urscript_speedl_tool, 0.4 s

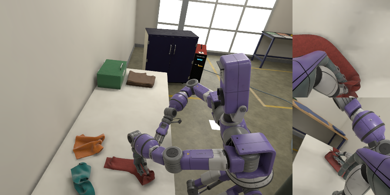R 171 908 855, -16 94 -30, -44 -34 -83, 36, tips 15 21 124, 21 72 125, 4 72 125, -13 72 122. L 88 951 658, 48 38 -79, 20 -93 -32, 0, tips 16 -38 125, 22 -52 126, 3 -50 124, -12 -47 122. Base. Camera 991, 5 54 84, 100 -9 0

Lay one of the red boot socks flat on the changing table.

speedl(in_tool([0.000, 0.000, 0.000, 0.00, 0.00, 0.00]), a=5) # right
rq_move(158) # right
set_thumb([0.000, 0.000, 0.000]) # right
set_index([0.000, 0.000, 0.000]) # right
set_middle([0.000, 0.000, 0.000]) # right
set_ring([0.000, 0.000, 0.000]) # right
speedl(in_tool([0.001, -0.001, -0.003, 0.00, 0.00, 0.00]), a=5) # left
rq_move(255) # left
set_thumb([-0.005, 0.033, 0.021]) # left
set_index([0.004, -0.028, 0.014]) # left
set_middle([-0.001, -0.019, 0.007]) # left
set_ring([-0.001, -0.013, 0.001]) # left
set_base([0.000, 0.000, 0.000])
